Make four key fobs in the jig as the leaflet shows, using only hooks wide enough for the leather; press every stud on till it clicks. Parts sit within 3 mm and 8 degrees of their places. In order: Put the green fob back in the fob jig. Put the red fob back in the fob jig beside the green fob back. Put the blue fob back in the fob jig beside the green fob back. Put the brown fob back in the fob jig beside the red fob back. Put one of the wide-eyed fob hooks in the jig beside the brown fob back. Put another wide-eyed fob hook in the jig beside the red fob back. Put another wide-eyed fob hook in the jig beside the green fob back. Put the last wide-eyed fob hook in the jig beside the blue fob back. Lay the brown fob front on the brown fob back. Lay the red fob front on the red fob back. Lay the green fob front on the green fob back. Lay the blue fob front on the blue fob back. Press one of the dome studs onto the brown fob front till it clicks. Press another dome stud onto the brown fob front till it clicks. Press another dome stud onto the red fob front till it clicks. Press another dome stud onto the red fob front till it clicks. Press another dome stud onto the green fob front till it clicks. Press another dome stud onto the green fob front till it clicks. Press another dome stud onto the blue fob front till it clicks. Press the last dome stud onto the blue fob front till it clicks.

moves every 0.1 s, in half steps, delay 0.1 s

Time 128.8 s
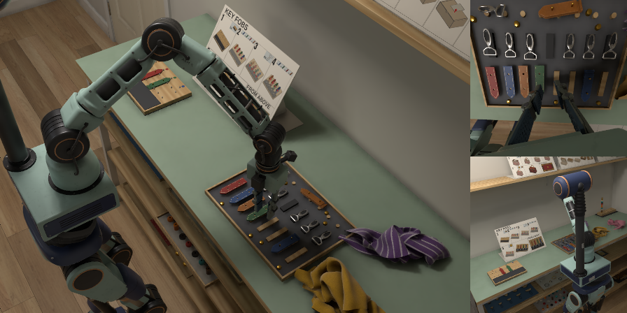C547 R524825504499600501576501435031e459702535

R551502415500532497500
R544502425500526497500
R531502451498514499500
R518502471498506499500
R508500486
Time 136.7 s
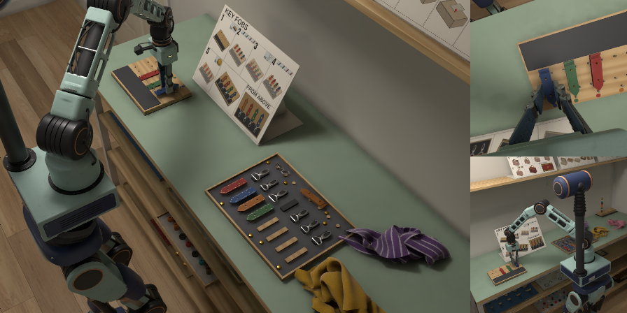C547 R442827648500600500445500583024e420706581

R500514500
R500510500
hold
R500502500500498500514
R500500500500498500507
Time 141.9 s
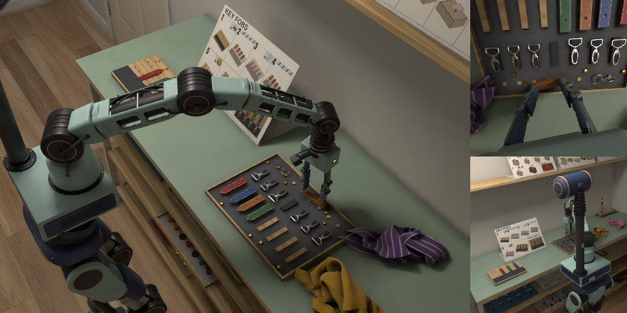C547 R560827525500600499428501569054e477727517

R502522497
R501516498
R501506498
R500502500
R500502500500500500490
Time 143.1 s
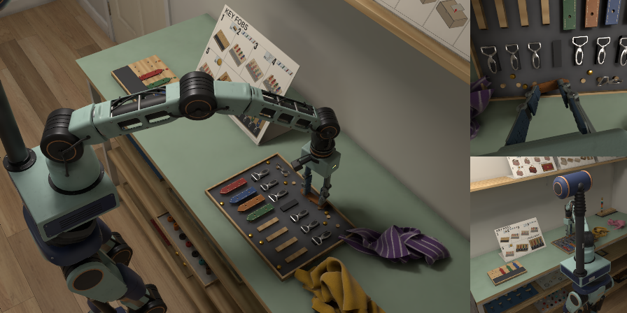C547 R560830525500600500428500569045e478730517

R500474500
R500468500
R500472500
R500480500
hold
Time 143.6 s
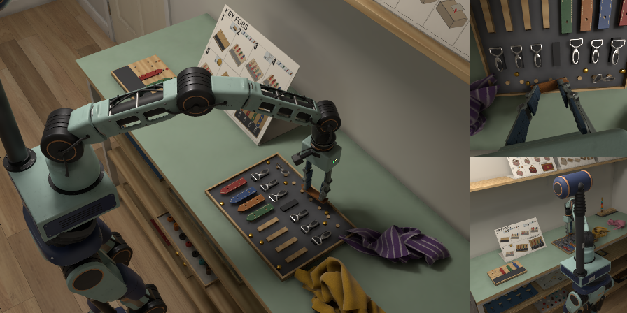C547 R560824525500600499428501569045e477727517

hold
R500500500
hold
R499500502
R494500508500502500500
R484498518500506500500
R466498537500512500500
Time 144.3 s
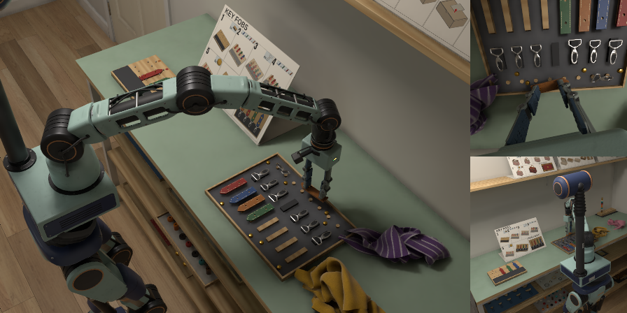C547 R560823525500600500428500569045e477725517

R450500555500516500500
R436498569499520502500
R427498577499524502500
R424498581499526502500
R426498579500528500500
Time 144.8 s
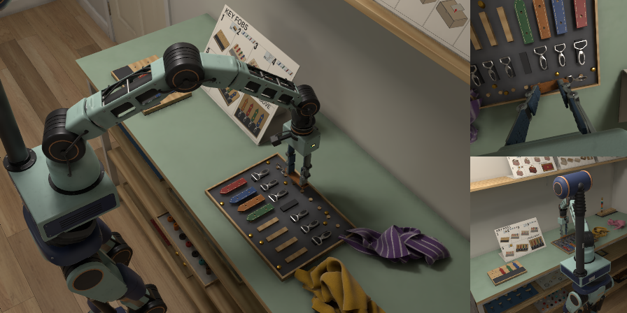C547 R546823541501600499440501580045e469712526

R426498579500528500500
R426496579499526502500
R426498582499526502500
R426498582500528500500
R424498581500528500500
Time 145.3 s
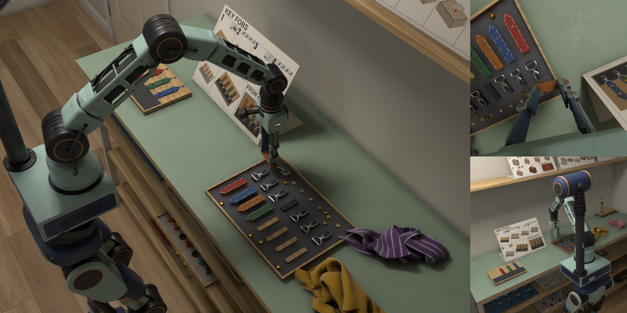C547 R526823563501600499463502593045e458702539

R424498581500528500500
R426498582499526502500
R427498580499526502500
R427500580500526500500
R426500582500526500500
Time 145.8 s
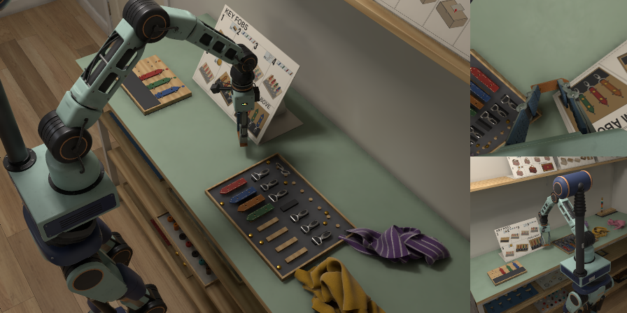C547 R505822586501600498488502599045e447698552

R424498581500528500500
R424498581500528500500
R426498582500526500500
R426500582500526500500
R426500582501528498500
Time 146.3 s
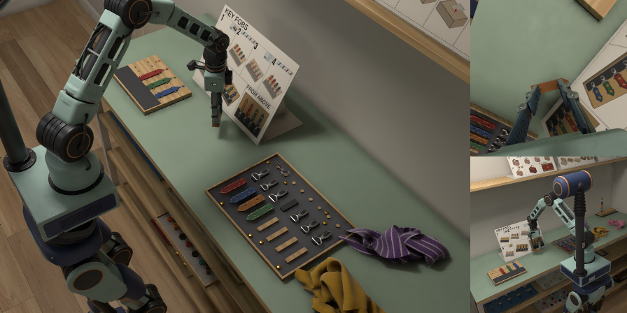C547 R485822608501600498514502599045e434697564

R427498580501528498500
R427498580500526500500
R427500580500526500500
R426500582501526498500
R426498582501526498500
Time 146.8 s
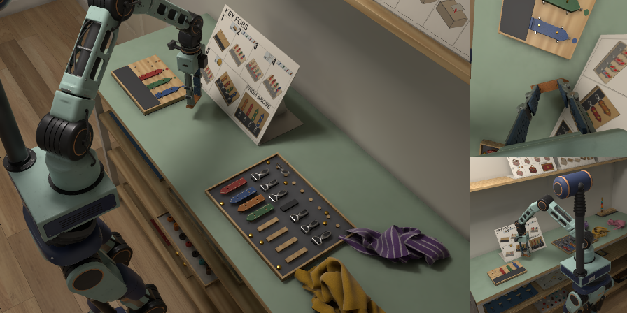C547 R465822631501600497539502592045e422701576

R426500579500528500500
R426500582500528500500
R426500582501526498500
R427500580501526498500
R425500583503526500500
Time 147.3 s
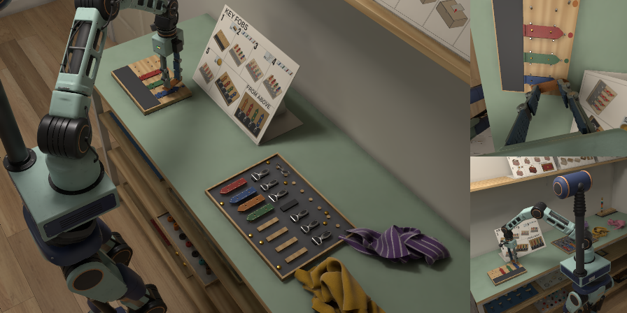C547 R445821653501600497561502579045e410709587

R425500583503526500500
R427500580501526498500
R430500577501524498500
R435506571500518500500
R446512559502514501500
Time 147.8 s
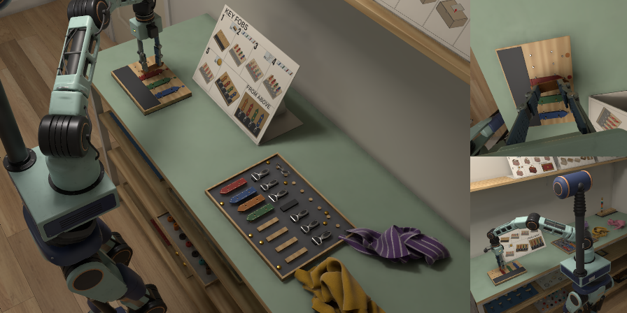C547 R425821675502600497579501562045e400725597

R464516540
R480516522503504500500
hold
R500504503
hold
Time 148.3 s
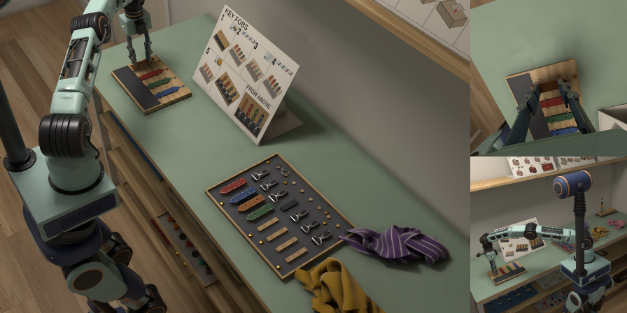C547 R416824684502600497583500556045e398739601

R500500500
hold
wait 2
R502504501
R502508501
R502514501
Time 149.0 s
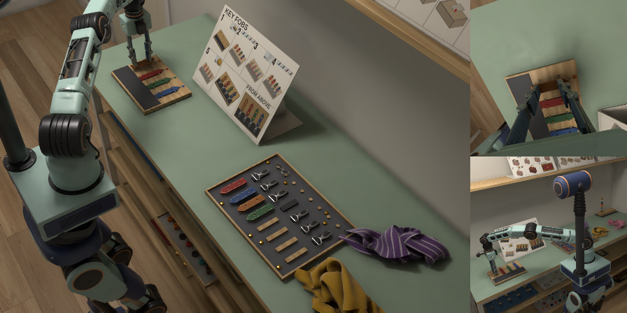C547 R416825685502600498583500556045e399740601

R500514503
R500512500
R500510500
hold
R500502500500500500515
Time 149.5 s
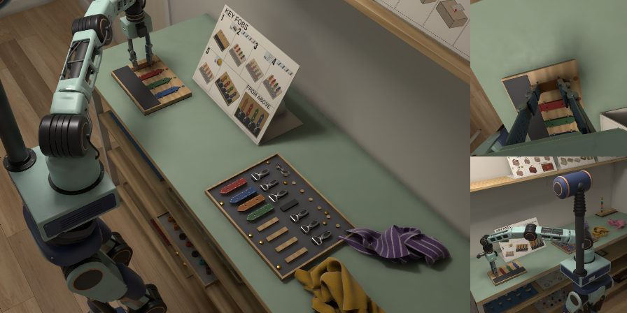C547 R417828685502600498583500556045e399742602

R500500500502500501509
hold
R500500500500500500500
hold
hold
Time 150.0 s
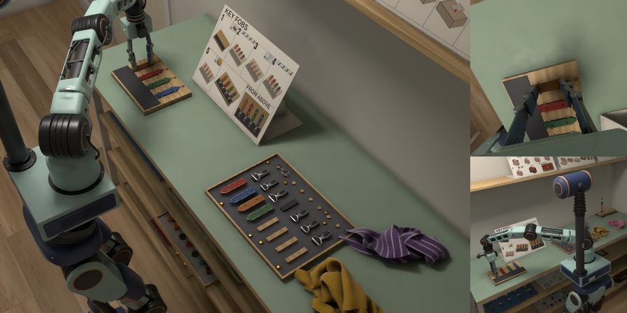C547 R416828685501600498583500556054e399741602

hold
R500490500
R501478498
R510462487500498500500
R524456473500494500472
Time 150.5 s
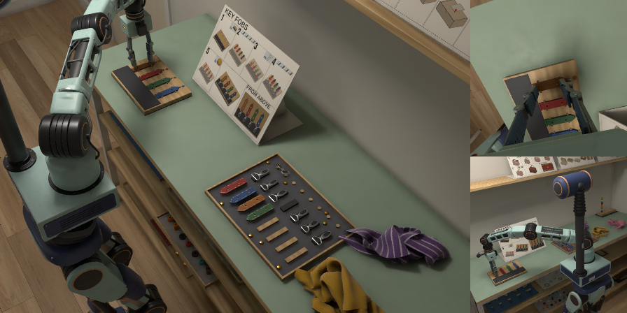C547 R417825684501600498583500556054e399740602

R544470450500486500500
R558490429499480502500
R567500418499474502500
R568502416499470502500
R568504413499470502500
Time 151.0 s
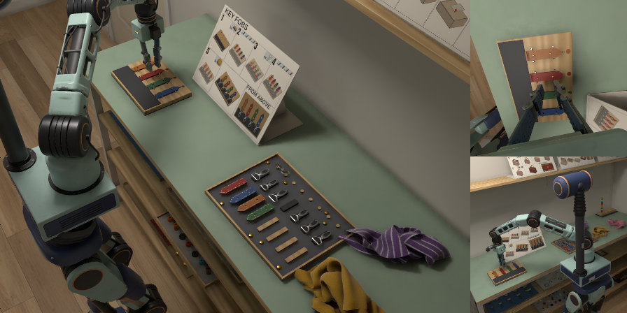C547 R431820668501600498571501570026e402719594

R569504415500470500500
R568502416500470500500
R571504413497470500500
R569504415497470500500
R568504416499470502500
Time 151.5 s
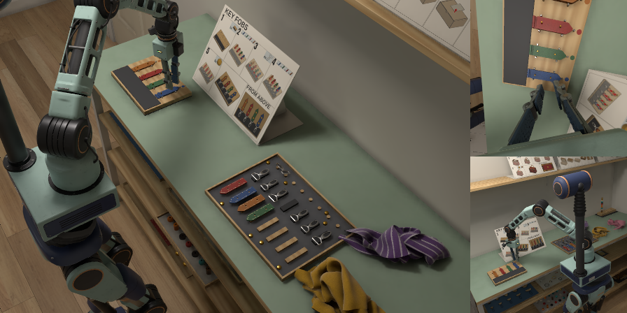C547 R449822644501600499549501587026e412704583

R569502415499470502500
R571504416500470500500
R569504415500470500500
R569504415499470502500e550482455
R569504415499470502500e551486454
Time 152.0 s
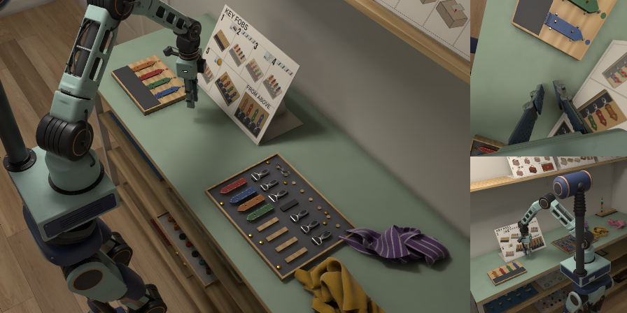C547 R468823621501600499522501598026e424697571

R571504416500470500500
R568504416500470500500
R569504415500470500500
R568504416500470500500
R568504416500470500500
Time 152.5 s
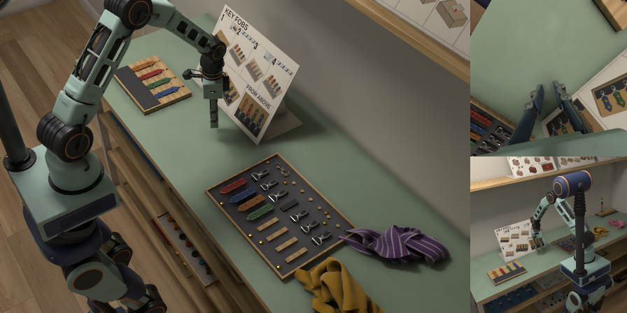C547 R487824598500600500493500600026e437694558

R569504415500468500500
R572504414500468500500
R570504417500470500500
R569504415500470500500
R568506416500470500500
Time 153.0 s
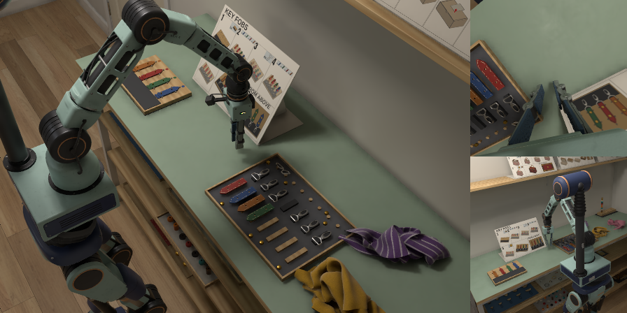C547 R505825574500600500465500594026e448695545

R567504418500472500500
R561504426500476500500
R555504433500480500500
R537504456500488500500
R524502473498494499500
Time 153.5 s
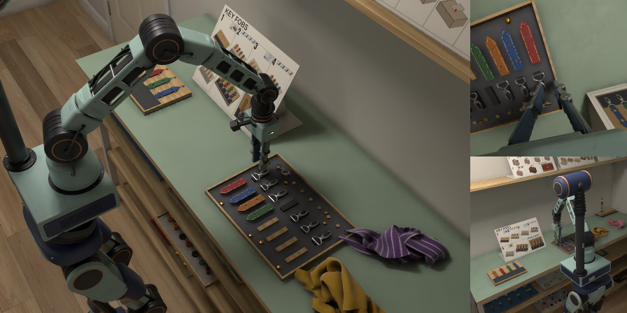C547 R522826554499600500445500583026e458699532

R509500489
R502500497
hold
hold
hold
R500506500500498500500
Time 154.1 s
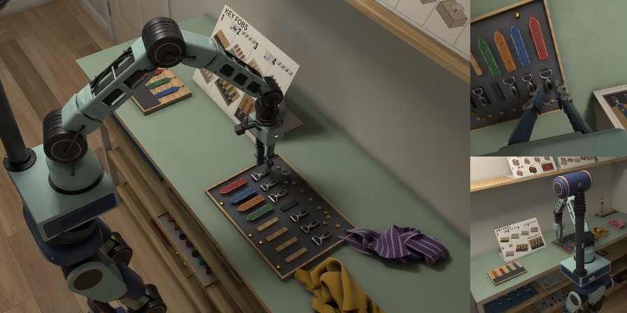C547 R524826552500600499443500582026e460701530

R502512501500496500500
R506520502
R506524502
R503522502
R502514501
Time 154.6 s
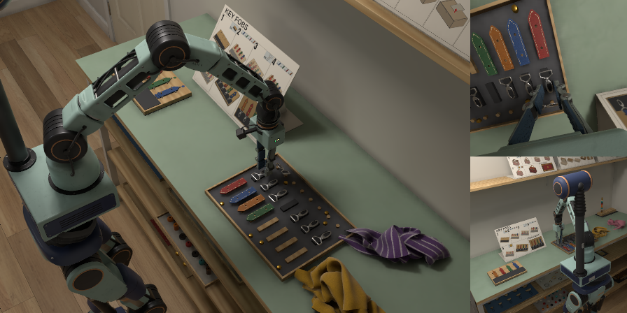C547 R524831552500600499442500581026e462703531

R500506500501500498500
hold
hold
hold
R500500500500500500486
hold
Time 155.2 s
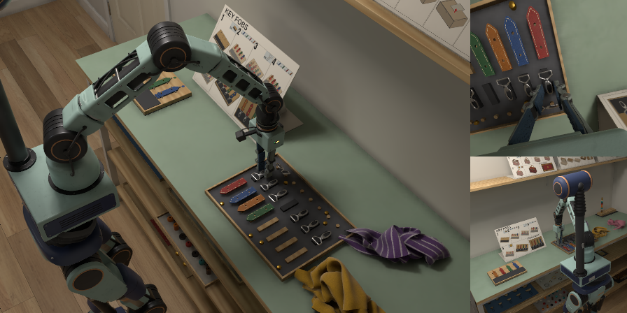C547 R524832552500600500442500581026e462704531

hold
hold
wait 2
R500494500
R502486501
R500476500
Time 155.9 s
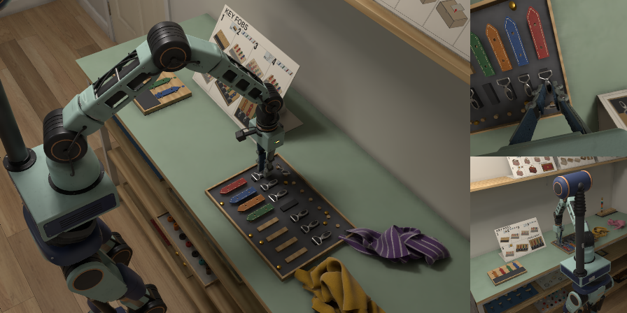C547 R524832552500600500442500581018e462704531

R500470500
R500472500
R502480501
R500490500
hold
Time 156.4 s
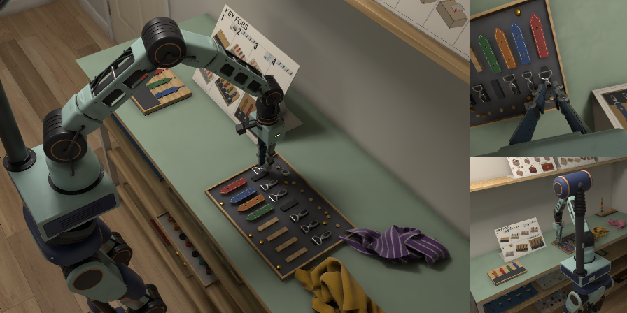C547 R525825552500600500442500581018e460700530

hold
hold
R492500507500494500500
R482500516500486500500
R466498534500474500500
R449498549500462500500
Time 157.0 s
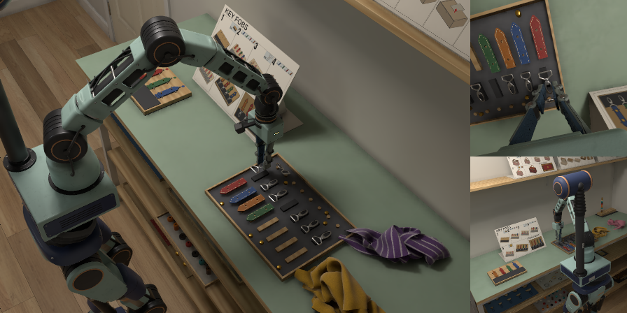C547 R523825554500600500438500578018e459700530

R436498562500454500500
R426498572499446502500
R425498573499444502500
R422498576502444501500
R422498574502444501500
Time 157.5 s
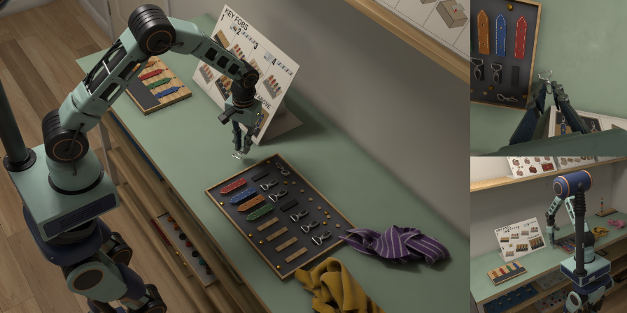C547 R506824571500600499410501544018e452695536

R422498574502444501500
R424498575502446501500
R421498575500444503500
R424498575500444500500
R425500573500446500500
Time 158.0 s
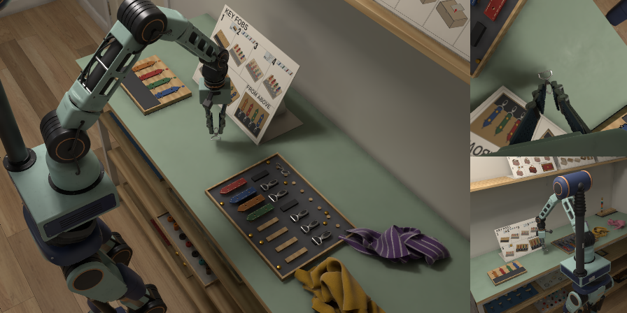C547 R485824592500600500400500492018e447692543

R422500574502446501500
R422498574502444501500
R424498575502444501500
R422498576502444501500
R424500575502444501500
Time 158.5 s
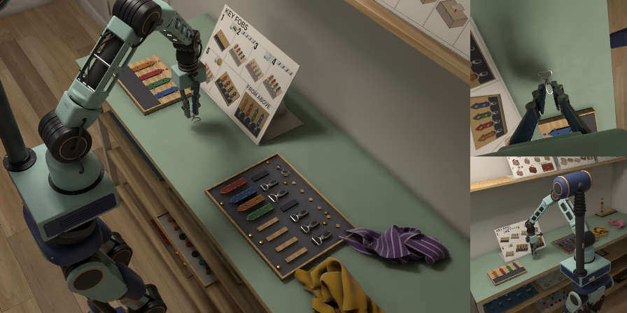C547 R464823612500600500418500443018e443694552

R422498574502444501500
R422498574503444500500
R424498575501444498500
R422500576500444500500
R422500576502444501500
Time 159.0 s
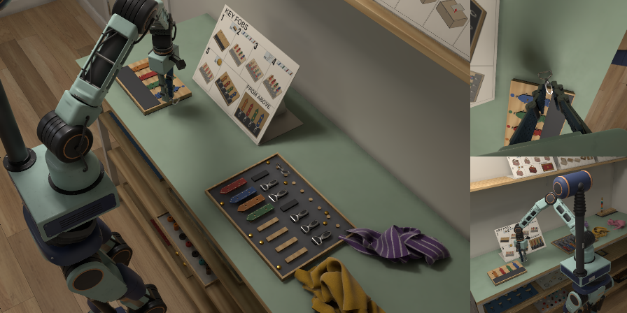C547 R443823633500600500459500409018e439700564

R424498575503444500500
R422498574503444500500
R422500574502444501500
R424500575502444501500
R426500575503446500500
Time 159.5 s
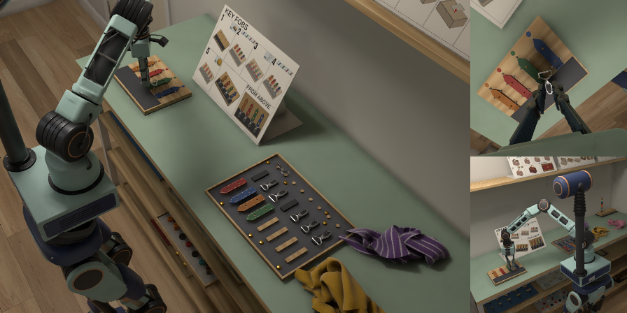C547 R422822654500600500512500401018e434711578

R426500572503448500500
R434504565503456500500
R444510552502466501500
R464514536502478501500
R480516520503490500500
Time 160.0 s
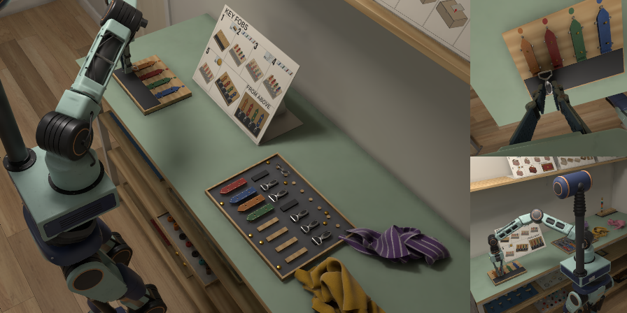C547 R404823672500600500553500415018e423725592

R494510508503496500500
R499504502
hold
hold
hold
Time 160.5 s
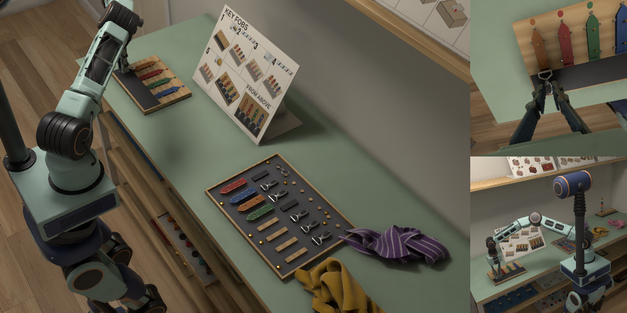C547 R401825675500600501557501418018e421728594

R502504501498500499500
R503510502
R503516502
R503516502
R502512501
R500510500
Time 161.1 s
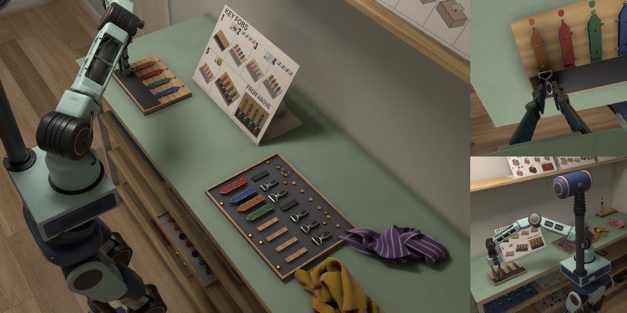C547 R402828675500600500557500418018e420730595

hold
R500502500500500500514
R500500500500500500508
hold
hold
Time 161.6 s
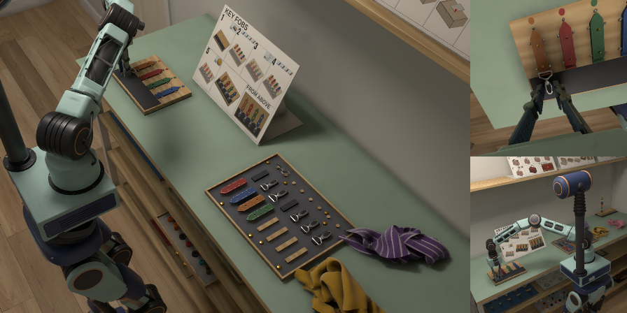C547 R402829675500600500557500418026e420731595

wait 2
R500490500
R501478498
R510460490500506500500
R523452477500512500500e527462475
R543466455499522502500e544452460
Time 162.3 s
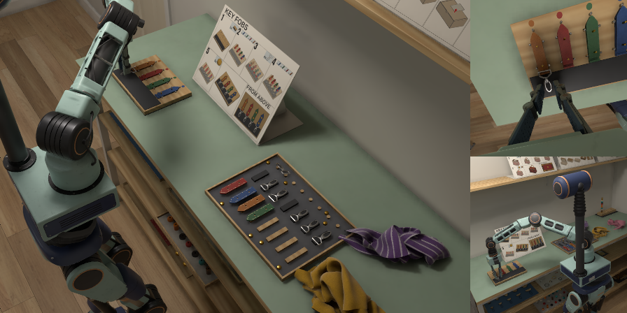C547 R403825674500600500556500417026e421727593

R563486435499532502500e551446451
R575498424499542502500
R576502419499550502500
R577502418498554499500
R578502419498554499500
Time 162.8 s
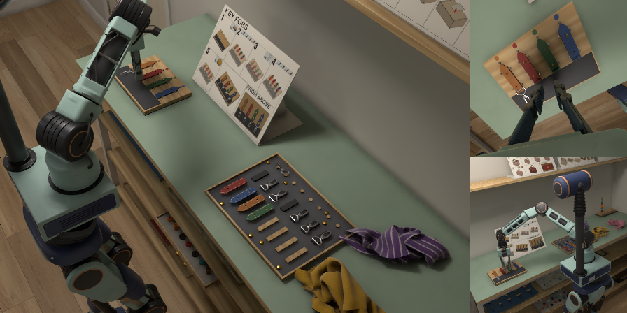C547 R419821657500600501526501404026e433713579

R578502419497554500500
R578502419497552500500
R577504421497552500500
R574502421497552500500
R578502419498554499500
